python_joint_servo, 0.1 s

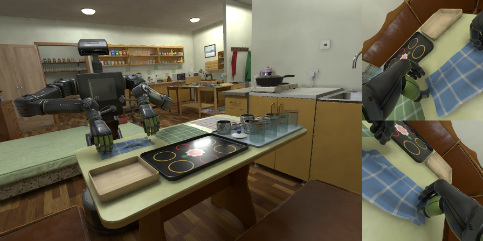R joints 76 32 -87 95 45 -66 60, 564 -83 21, 1 -1 -100, 98 20 1, 11, tips 15 33 124, 21 60 126, 4 60 126, -13 57 121, -28 59 109. L joints 56 27 -52 98 32 -88 48, 565 115 61, 0 0 -100, -100 3 0, 42, tips 14 -18 124, 21 -75 125, 4 -75 125, -12 -76 122, -28 -78 109. Torso joints 291. Base. Camera 1454 -180 328, -85 47 -23, 50 86 -7
right.servo_j([1.327, 0.554, -1.518, 1.663, 0.791, -1.148, 1.046])
right.gripper.move(0.011)
right.move_thumb(0.015, 0.033, 0.124)
right.move_index(0.021, 0.060, 0.126)
right.move_middle(0.004, 0.060, 0.126)
right.move_ring(-0.013, 0.057, 0.121)
right.move_little(-0.028, 0.059, 0.109)
left.servo_j([0.985, 0.472, -0.908, 1.715, 0.566, -1.544, 0.841])
left.gripper.move(0.042)
left.move_thumb(0.014, -0.018, 0.124)
left.move_index(0.021, -0.075, 0.125)
left.move_middle(0.004, -0.075, 0.125)
left.move_ring(-0.012, -0.076, 0.122)
left.move_little(-0.028, -0.078, 0.109)
torso.move(0.291)
base.move(0.000, 0.000, 0.000)

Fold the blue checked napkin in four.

right.servo_j([1.329, 0.553, -1.517, 1.660, 0.793, -1.149, 1.043])
right.gripper.move(0.001)
right.move_thumb(0.015, 0.038, 0.124)
right.move_index(0.021, 0.054, 0.126)
right.move_middle(0.004, 0.054, 0.126)
right.move_ring(-0.013, 0.052, 0.121)
right.move_little(-0.027, 0.053, 0.109)
left.servo_j([0.989, 0.474, -0.904, 1.719, 0.571, -1.549, 0.838])
left.move_thumb(0.015, -0.019, 0.124)
left.move_little(-0.028, -0.077, 0.109)
